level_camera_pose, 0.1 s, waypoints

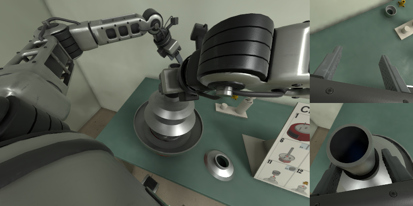R 57 194 262, -13 71 70, 98 0 18, 67. L 107 213 516, 56 76 33, 50 0 -86, 64. Base. Head 35 45. Camera 494, 0 71 71, 100 0 0
R514548316487571570598500518067 L527553379556576533550500414064 B500500500 E500500

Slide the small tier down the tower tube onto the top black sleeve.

R515547315488571570599500517067 L527553379556576532550500413064
